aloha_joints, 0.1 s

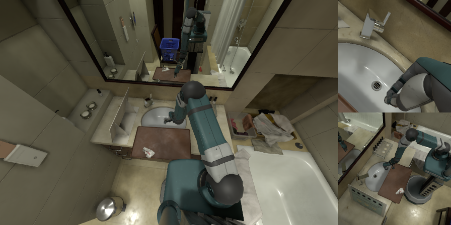R joints -26 61 110 -29 17, 531 252 888, -3 18 -98, 98 21 1, 0, tips 15 40 124, 17 51 125, 6 44 71. Torso joints 815. Base. Head 8 55. Camera 12 183 1756, 57 8 -82, 14 -99 0
[-0.447, 1.056, 1.920, -0.511, 0.297, 0.00, 0.015, 0.040, 0.124, 0.017, 0.051, 0.125, 0.006, 0.044, 0.071, 0.815, 0.000, 0.000, 0.000, 0.140, 0.959]

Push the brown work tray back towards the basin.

[-0.548, 1.096, 1.904, -0.530, 0.295, 0.01, 0.015, 0.044, 0.123, 0.018, 0.047, 0.124, 0.006, 0.044, 0.069, 0.815, 0.000, 0.000, 0.000, 0.140, 0.957]
